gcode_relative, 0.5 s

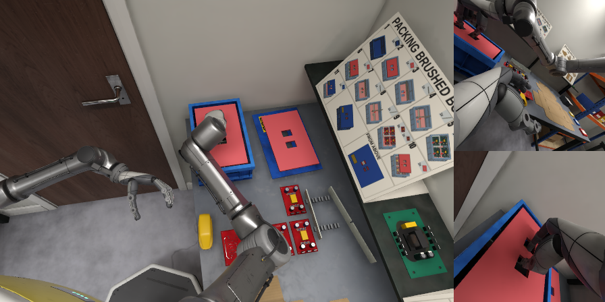R 701 -138 919, 15 -23 -96, 91 41 5, 9, tips 15 32 134, 17 67 136, 7 48 68, -12 47 60. L 370 -23 953, -78 -59 -20, -60 80 0, 81, tips 11 -2 134, 24 -100 135, 6 -99 135, -11 -100 132. Base. Camera 187 -297 1766, 47 12 -88, 25 -97 0

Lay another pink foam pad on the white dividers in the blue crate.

T1 G91 G1 X-0.3 Y-0.3 Z-39.9 A0.0 B0.0 C0.0 S0.0
T1 M100 (thumb) 0.0 -10.8 3.3
T1 M100 (index) -1.0 10.6 4.2
T2 G91 G1 X0.0 Y0.0 Z0.0 A0.0 B0.0 C0.0 S81.4
